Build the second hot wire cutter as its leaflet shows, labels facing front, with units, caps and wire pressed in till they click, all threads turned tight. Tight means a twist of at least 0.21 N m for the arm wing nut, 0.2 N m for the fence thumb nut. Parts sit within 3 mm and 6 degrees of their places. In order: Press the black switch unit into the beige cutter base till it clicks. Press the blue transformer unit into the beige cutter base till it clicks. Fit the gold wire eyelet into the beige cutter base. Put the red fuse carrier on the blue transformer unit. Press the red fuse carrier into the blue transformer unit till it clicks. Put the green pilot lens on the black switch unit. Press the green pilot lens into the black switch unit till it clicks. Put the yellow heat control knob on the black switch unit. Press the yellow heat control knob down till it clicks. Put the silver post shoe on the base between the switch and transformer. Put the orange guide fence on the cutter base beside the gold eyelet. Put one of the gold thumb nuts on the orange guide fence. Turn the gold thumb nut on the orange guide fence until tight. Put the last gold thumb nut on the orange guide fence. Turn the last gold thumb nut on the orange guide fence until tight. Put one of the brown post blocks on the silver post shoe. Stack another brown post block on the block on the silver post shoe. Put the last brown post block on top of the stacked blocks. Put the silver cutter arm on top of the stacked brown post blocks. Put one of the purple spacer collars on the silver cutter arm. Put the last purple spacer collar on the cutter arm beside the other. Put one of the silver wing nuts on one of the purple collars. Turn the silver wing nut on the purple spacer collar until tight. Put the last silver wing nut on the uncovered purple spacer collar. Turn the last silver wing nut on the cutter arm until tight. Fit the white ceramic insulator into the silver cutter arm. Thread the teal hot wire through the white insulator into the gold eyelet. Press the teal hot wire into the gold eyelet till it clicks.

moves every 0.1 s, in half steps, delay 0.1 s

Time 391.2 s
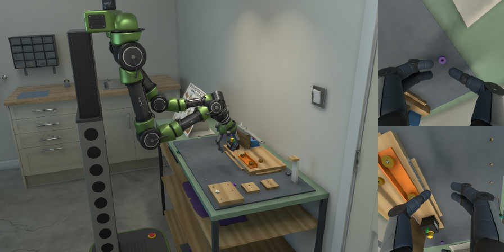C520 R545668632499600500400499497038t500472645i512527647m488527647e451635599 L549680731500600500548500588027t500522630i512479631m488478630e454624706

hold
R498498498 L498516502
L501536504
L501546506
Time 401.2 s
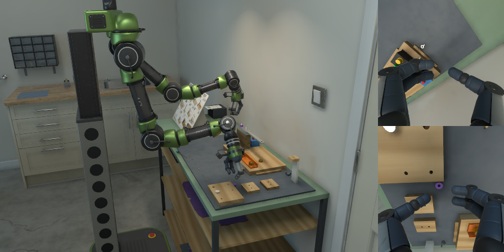C520 R548680581500600501469499595036t500473630i512527631m488527631e456635595 L568651720498600492553507584024t500521630i512480631m488480630e474609703

R497500496t500506497i500496498m500495498 L482524632502476500500
Rt500512494i500491496m500491496 L482524628502478500500
Rt500501500i500499500m500498500 L485520609502480500500
Rt500506498i500494499m500495499 L488514583500486500500
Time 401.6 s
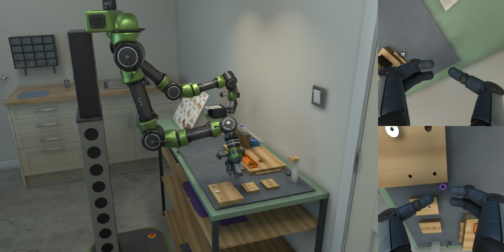C520 R548680580500600500473499596022t500482626i512521628m488520629e457634595 L565655743499600492541507591024t500522630i512480631m488480630e474609713

Rt500495504i500502502m500502502 L491508548500492500500
L493502521
hold
Ri500501501 L498498500
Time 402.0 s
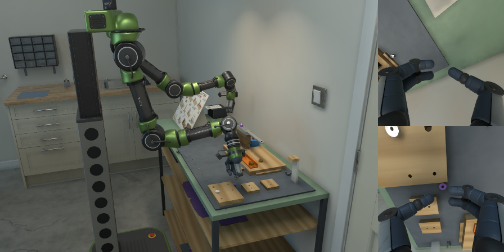C520 R548680580500600500473500596025t500479629i512521630m488521630e457634595 L564657751499600492536508593024t500522630i512480631m488480630e474607717

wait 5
L498498498
hold
hold
R498508502
